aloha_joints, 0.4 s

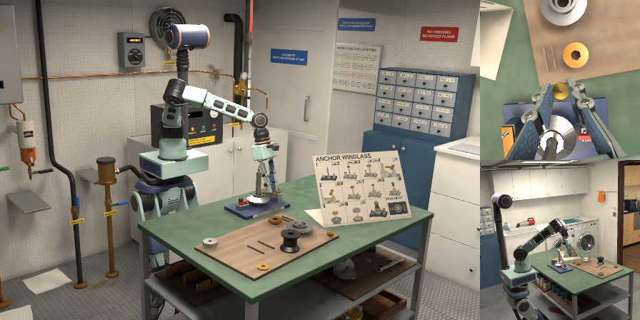R joints 36 53 73 101 112 -58 51, 590 115 1002, 28 4 -96, 14 -99 0, 24. Torso joints 393. Base. Camera 1873 -1194 1640, -72 64 -28, 66 75 3
[0.627, 0.932, 1.270, 1.767, 1.947, -1.021, 0.893, 0.18, 0.393, 0.000, 0.000, 0.000]

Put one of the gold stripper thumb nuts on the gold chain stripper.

[0.541, 0.856, 1.313, 1.927, 1.939, -0.995, 1.096, 0.00, 0.394, 0.000, 0.000, 0.000]
